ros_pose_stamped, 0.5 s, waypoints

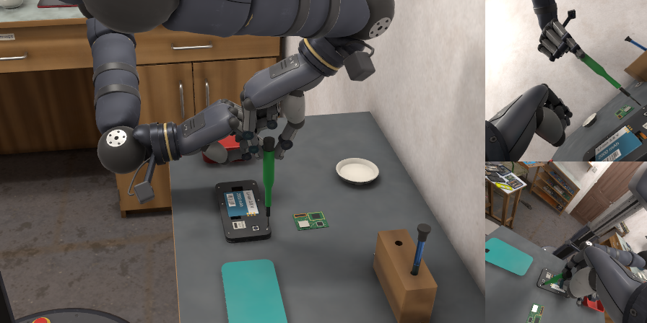R 492 -148 1027, -3 2 -100, -100 -9 3, 2, tips 16 35 124, 17 59 125, 6 45 63, -10 43 56, -22 42 50. L 485 -37 959, 84 25 -49, -51 3 -86, 0, tips 21 -44 80, 18 -48 125, 6 -43 74, -10 -40 67, -22 -39 60. Base. Camera 509 -868 1489, -6 83 -56, 100 7 -1
right_pose: {position: {x: 0.4924, y: -0.1477, z: 1.0269}, orientation: {x: 0.739, y: -0.674, z: -0.019, w: 0.004}}
right_gripper: {position: 0.0021}
right_thumb: {thumb_x: 0.0164, thumb_y: 0.0348, thumb_z: 0.1239}
right_index: {index_x: 0.0167, index_y: 0.0587, index_z: 0.1249}
right_middle: {middle_x: 0.0064, middle_y: 0.0451, middle_z: 0.0630}
right_ring: {ring_x: -0.0103, ring_y: 0.0430, ring_z: 0.0558}
right_little: {little_x: -0.0221, little_y: 0.0421, little_z: 0.0504}
left_pose: {position: {x: 0.4853, y: -0.0368, z: 0.9585}, orientation: {x: -0.644, y: 0.574, z: -0.267, w: 0.429}}
left_gripper: {position: 0.0000}
left_thumb: {thumb_x: 0.0209, thumb_y: -0.0443, thumb_z: 0.0804}
left_index: {index_x: 0.0176, index_y: -0.0479, index_z: 0.1246}
left_middle: {middle_x: 0.0060, middle_y: -0.0434, middle_z: 0.0743}
left_ring: {ring_x: -0.0101, ring_y: -0.0398, ring_z: 0.0666}
left_little: {little_x: -0.0223, little_y: -0.0387, little_z: 0.0599}
base: {forward: 0.0000, left: 0.0000, turn_left: 0.000}

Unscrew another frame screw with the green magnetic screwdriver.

right_pose: {position: {x: 0.4939, y: -0.1494, z: 1.0261}, orientation: {x: 0.298, y: -0.954, z: -0.021, w: -0.006}}
right_gripper: {position: 0.0000}
right_thumb: {thumb_x: 0.0196, thumb_y: 0.0610, thumb_z: 0.1128}
right_index: {index_x: 0.0208, index_y: 0.0323, index_z: 0.1125}
right_middle: {middle_x: 0.0063, middle_y: 0.0451, middle_z: 0.0630}
right_ring: {ring_x: -0.0106, ring_y: 0.0424, ring_z: 0.0556}
right_little: {little_x: -0.0217, little_y: 0.0422, little_z: 0.0504}
left_pose: {position: {x: 0.4852, y: -0.0373, z: 0.9585}, orientation: {x: -0.646, y: 0.577, z: -0.264, w: 0.425}}
left_thumb: {thumb_x: 0.0210, thumb_y: -0.0440, thumb_z: 0.0798}
left_index: {index_x: 0.0172, index_y: -0.0476, index_z: 0.1243}
left_middle: {middle_x: 0.0060, middle_y: -0.0432, middle_z: 0.0748}
left_ring: {ring_x: -0.0101, ring_y: -0.0399, ring_z: 0.0665}
left_little: {little_x: -0.0221, little_y: -0.0389, little_z: 0.0600}
base: {forward: 0.0006, left: 0.0000, turn_left: 0.001}
